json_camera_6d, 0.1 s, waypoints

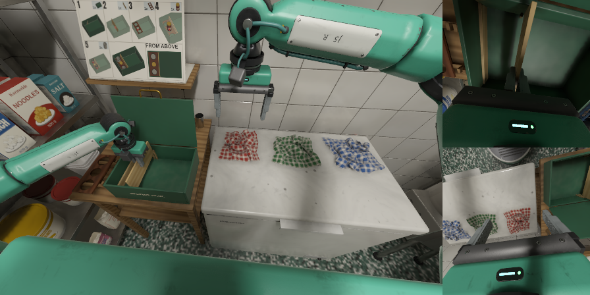R 52 -93 448, 0 66 75, -100 -7 7, 110. L -343 67 694, 0 66 75, 100 7 -7, 5. Base. Head 6 49. Camera 683, 0 -66 -75
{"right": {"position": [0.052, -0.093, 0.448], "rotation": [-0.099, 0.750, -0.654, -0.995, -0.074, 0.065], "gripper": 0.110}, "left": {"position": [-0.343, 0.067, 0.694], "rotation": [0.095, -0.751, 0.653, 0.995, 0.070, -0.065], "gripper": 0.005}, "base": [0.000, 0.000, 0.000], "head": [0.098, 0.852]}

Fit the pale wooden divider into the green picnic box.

{"right": {"position": [0.053, -0.093, 0.449], "rotation": [-0.099, 0.750, -0.654, -0.995, -0.075, 0.064], "gripper": 0.110}, "left": {"position": [-0.344, 0.079, 0.706], "rotation": [0.093, -0.750, 0.655, 0.996, 0.064, -0.068], "gripper": 0.005}, "base": [0.000, 0.000, 0.000], "head": [0.101, 0.851]}
